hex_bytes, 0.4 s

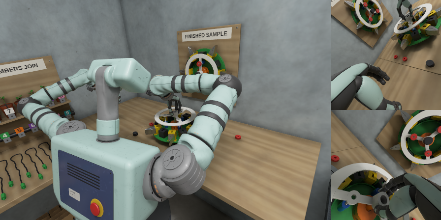R 6 376 800, -1 100 2, 69 -1 72, 23, tips 13 21 104, 21 57 105, 6 58 105. L -345 344 937, 0 100 -1, -90 0 -43, 49, tips 13 -9 104, 20 -70 105, 5 -70 105. Base. Camera 1363, -4 41 91, 99 11 0

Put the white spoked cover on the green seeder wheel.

7F87F6876800800800E4C800800800800800800800800800800800800800800800663800800800800800800800800800800800800
